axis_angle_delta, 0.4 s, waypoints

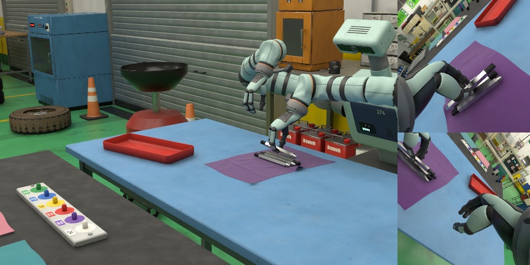R 504 -216 111, -9 1 -100, 100 -1 -9, 22, tips 13 22 104, 18 56 106, 4 57 105. L 602 -4 41, 0 -11 -99, -100 -3 0, 8, tips 13 -25 104, 18 -45 106, 3 -46 105. Base. Camera 1624 1143 495, -53 -81 -25, -83 55 -3

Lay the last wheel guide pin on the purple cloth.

right position: -3.3 -5.6 1.1; rotation: -0.08 -0.99 0.08 5.2; gripper: 2.2; thumb: 0.0 -0.1 0.0; index: 0.0 0.1 0.0; middle: 0.0 0.0 0.0
left position: 0.0 0.1 -1.2; rotation: 0.15 0.83 -0.53 0.1; gripper: 0.9; thumb: 0.0 0.1 0.0; index: 0.0 -0.1 0.0; middle: 0.0 -0.2 0.0
base: 0.0 0.0 0.0
